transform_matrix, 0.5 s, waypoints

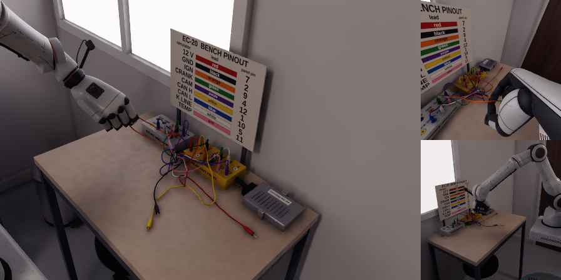R 617 210 186, 45 3 -89, 8 -100 0, 0, tips 23 60 154, 27 74 157, 10 64 89, -14 61 79, -31 59 72. Base. Camera 57 -570 778, 65 51 -57, 65 -76 6
matrix: 0.889 0.085 0.451 0.617 0.077 -0.996 0.035 0.210 0.452 0.004 -0.892 0.186; gripper: 0.000; thumb: 0.023 0.060 0.154; index: 0.027 0.074 0.157; middle: 0.010 0.064 0.089; ring: -0.014 0.061 0.079; little: -0.031 0.059 0.072
base: 0.000 0.000 0.000

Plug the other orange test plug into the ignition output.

matrix: 0.888 0.098 0.450 0.604 0.090 -0.995 0.040 0.210 0.451 0.005 -0.892 0.189; thumb: 0.029 0.086 0.138; index: 0.033 0.048 0.139; ring: -0.014 0.062 0.079
